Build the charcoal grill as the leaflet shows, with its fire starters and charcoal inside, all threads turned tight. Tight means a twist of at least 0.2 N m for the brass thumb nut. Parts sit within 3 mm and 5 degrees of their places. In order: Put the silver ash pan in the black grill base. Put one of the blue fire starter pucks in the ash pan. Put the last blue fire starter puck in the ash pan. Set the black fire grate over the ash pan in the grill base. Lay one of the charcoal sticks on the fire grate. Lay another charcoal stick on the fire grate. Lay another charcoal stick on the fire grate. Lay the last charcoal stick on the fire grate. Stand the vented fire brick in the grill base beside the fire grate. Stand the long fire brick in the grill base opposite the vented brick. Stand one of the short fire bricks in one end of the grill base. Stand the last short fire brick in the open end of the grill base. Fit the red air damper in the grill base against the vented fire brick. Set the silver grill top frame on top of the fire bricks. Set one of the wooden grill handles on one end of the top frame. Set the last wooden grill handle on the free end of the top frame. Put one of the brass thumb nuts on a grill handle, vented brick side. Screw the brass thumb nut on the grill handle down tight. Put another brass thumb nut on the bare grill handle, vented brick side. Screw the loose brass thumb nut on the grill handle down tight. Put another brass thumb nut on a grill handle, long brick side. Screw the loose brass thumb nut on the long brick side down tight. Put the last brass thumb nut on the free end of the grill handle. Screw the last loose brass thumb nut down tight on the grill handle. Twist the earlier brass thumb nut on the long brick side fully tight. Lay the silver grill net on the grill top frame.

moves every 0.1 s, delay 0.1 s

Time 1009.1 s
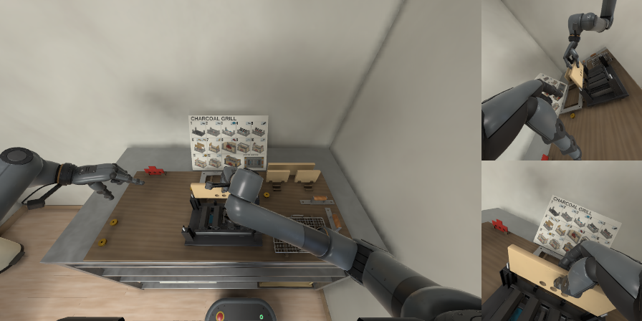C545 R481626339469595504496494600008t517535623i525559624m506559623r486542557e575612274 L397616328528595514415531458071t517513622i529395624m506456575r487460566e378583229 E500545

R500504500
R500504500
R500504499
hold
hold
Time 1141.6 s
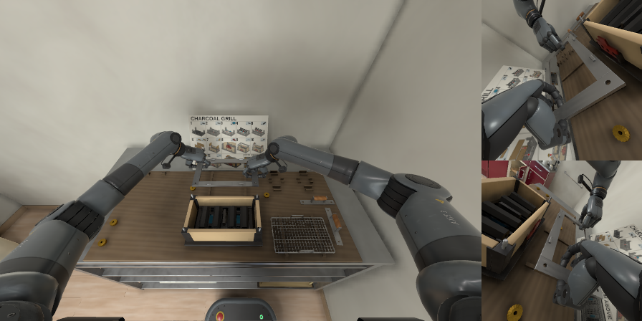C545 R513640368499600501401499517011t517527607i526564609m506545564r487542557e591574297 L446641381499598520402503480011t517473608i525436609m506455564r486457557e403588284 E500545

R500462476 L500462476
R500473462e527483485 L500473462
R500485453e528485481 L500485453
R500492449 L501493449
R500494450 L501494450
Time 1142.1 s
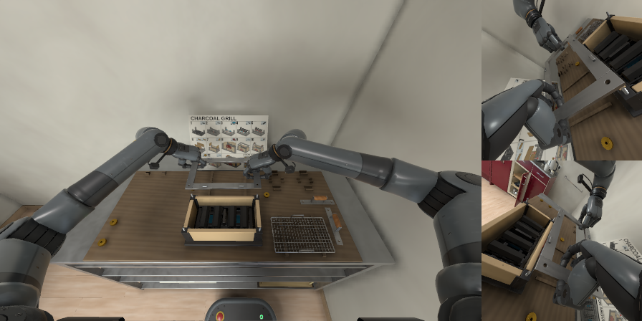C545 R513628349499600501402499517011t517527607i526564609m506545564r487542557e605566289 L447629361499598521402503480011t517473608i525436609m506455563r486457556e389586269 E500545

R500496450 L500496450
R500496449 L500497450
R500498449 L500499450
R500502453500500501500 L500502453e483485464
R500511467 L500511467
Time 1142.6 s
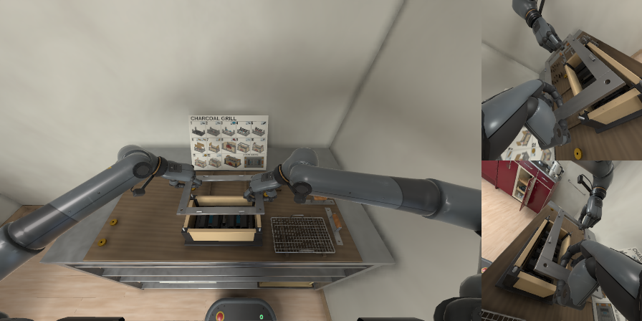C545 R514627322499600501402498518011t517527607i526564609m506545564r487542557e616563277 L447628335499598521402503480011t517473608i525436609m506455563r486457556e378581248 E500545

R500518482 L500519483
R500515495 L500515495
hold
hold
hold
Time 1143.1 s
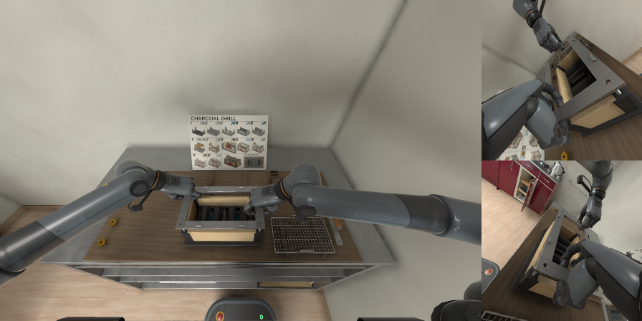C545 R514633317498600501402498518011t517527607i526564609m506545564r487542557e616566274 L447633330499598520402503480011t517473608i525436609m506455563r486457556e377581243 E500545

hold
hold
hold
hold
hold
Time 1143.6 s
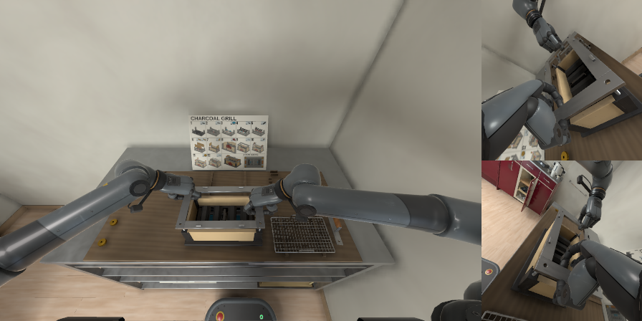C545 R514633318498600501402498517011t517527607i526564609m506545564r487542557e616566274 L447633330499598520402503480011t517473608i525436609m506455563r486457556e377581244 E500545

hold
hold
R500500499 L501501499
R501503499 L501503500
R501505498499500500500 L501504500
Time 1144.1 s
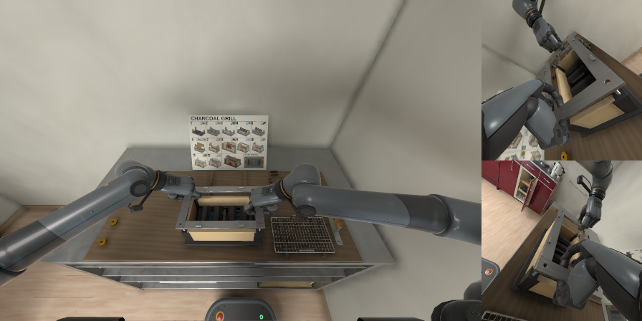C545 R514634317498600501402498518011t517527607i526564609m506545564r487542557e616566274 L448634331499598520402503480011t517473608i525436609m506455563r486457556e378581244 E500545

R501505498 L501504500500501500500
R501505498 L501504499
R501505498500500501500 L501504499
R500504498 L501504499
R500504499500500500500 L501504499
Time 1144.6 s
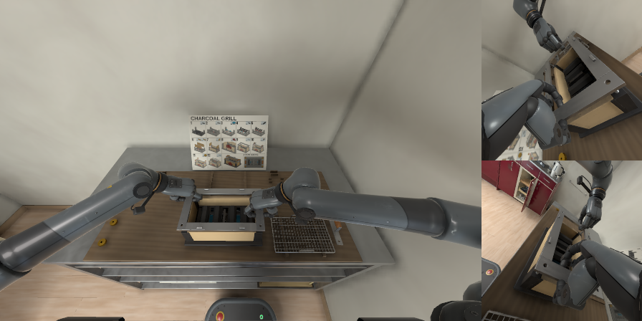C545 R515636317498600500402498518011t517527607i526564609m506545564r487542557e616567274 L448637331499598520402503481011t517473608i525436609m506455563r486457556e378583244 E500545

R500504499 L500504500
R500505500 L500505500
R500505500 L500505500
R500504500 L500504499
R500504499 L500504499
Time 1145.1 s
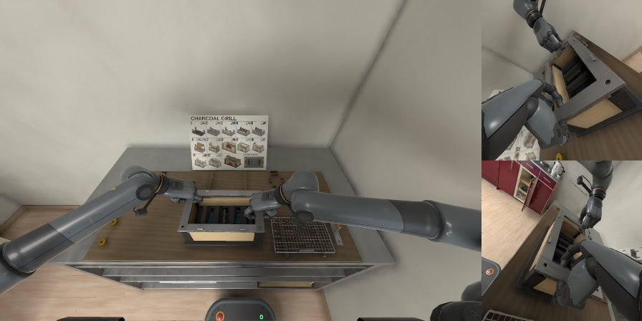C545 R515639317498600500402498518011t517527607i526564609m506545564r487542557e616569274 L448640331499598520402503481011t517473608i525436609m506455563r486457556e379584244 E500545

R500504499 L500505499
R500504499 L500505499
R500505500 L500504500
R500505500 L500504500
R500504499 L500504500
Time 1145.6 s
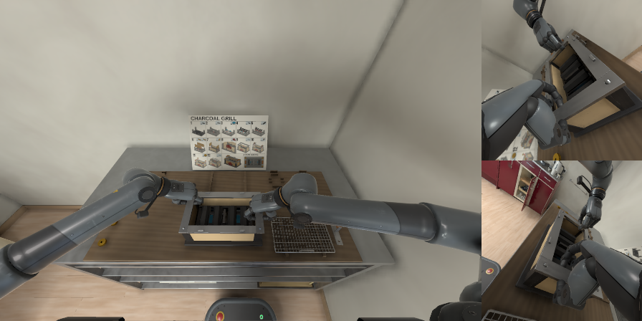C545 R515642317498600500402498518011t517527607i526564609m506545564r487542557e615571274 L448643331499598520402503481011t517473608i525436609m506455563r486457556e379585244 E500545

R500504499 L500504499
R500504499 L500504499
R500503500 L500503499
R500499500 L500499500
hold
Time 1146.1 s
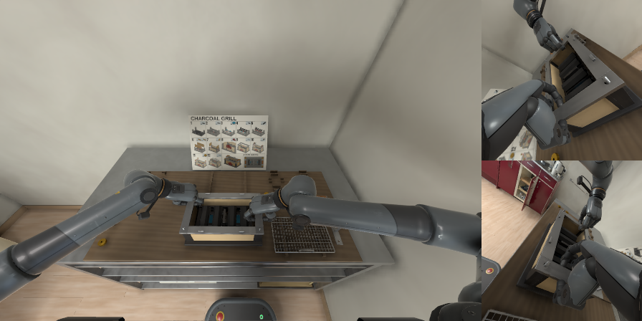C545 R514644317498600500402498518011t517527607i526564609m506545564r487542557e615572274 L448644331499598520402503481011t517473608i525436609m506455563r486457556e380586244 E500545

L500499500
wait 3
R500500499t503512496i499486493r500501499
Rt501506498i499493497
R500500500500500500500t500499500i500500501r500499500
Ri500501500r500499501
Rt500498500i500501500
Rt500498500i500502499
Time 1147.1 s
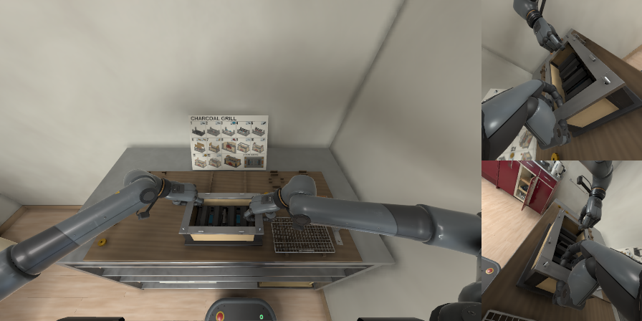C545 R514644317498600500402498518014t517525608i526566609m506545564r487542557e615572274 L448644331499598520402503481011t517473608i525436609m506455563r486457556e380586244 E500545

Rt500496501i500503500
Rt500493500i501507499m500499505r500499504
Rt500495500m500500506r500498506
Rt500499499i500503500m500500506r500498506
Rm500500506r500499505
Rm500499505r500500504
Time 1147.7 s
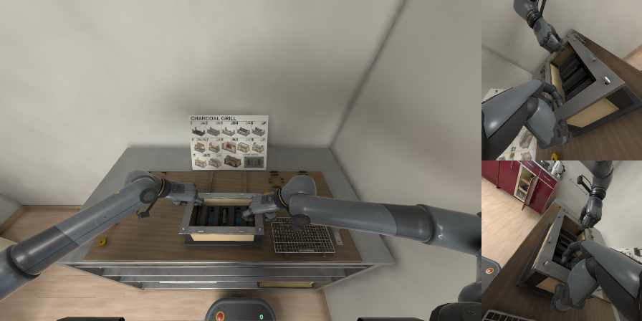C545 R514644317498600500402498518023t517519608i526573609m506545570r487540563e615572274 L448644331499598520402503481011t517473608i525436609m506455563r486457556e380586244 E500545

hold
Rm500500502
hold
hold
Re500508495
Re499520488
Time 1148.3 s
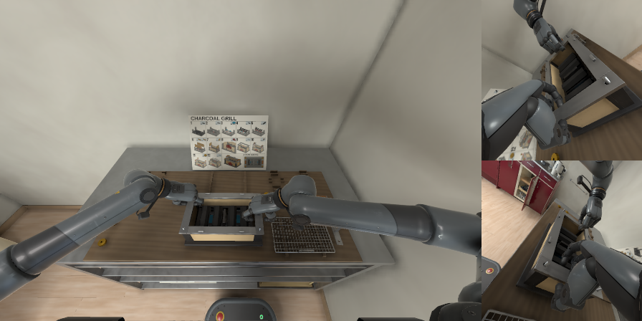C545 R515644317498600500402498518021t517520607i526573609m506544575r487540567e615573273 L448644331499598520402503481011t517473608i525436609m506455563r486457556e380586244 E500545

Re498528483
Re496530482
Re494531481
Re491533480
Re488533480
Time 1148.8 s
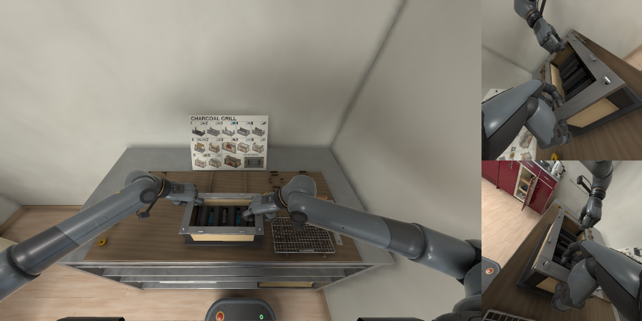C545 R514644317498600500402498518021t517520607i526572609m506544575r487540567e612589263 L448644331499598520402503481011t517473608i525436609m506455563r486457556e380586244 E500545

R501500500e488528483
Re493515490
hold
hold
hold
Lt503485493i499514494
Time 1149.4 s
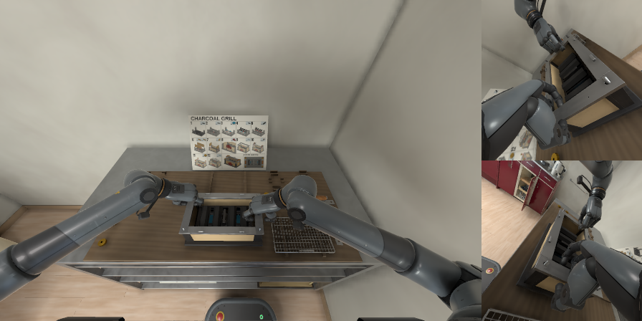C545 R515644317498600500402498518021t517520607i526572609m506544575r487540567e609596259 L448644331499598520402503481011t517473608i525436609m506455563r486457556e380586244 E500545

R500493499500501500500 L501500500t502492497i500508497
R499480499 Lt500501500i500501500
R502467501500500500500 Li500499500
R506457504 Lt500502500
R517463509500499500500t500494501i500506500 Lt500502500i500498500
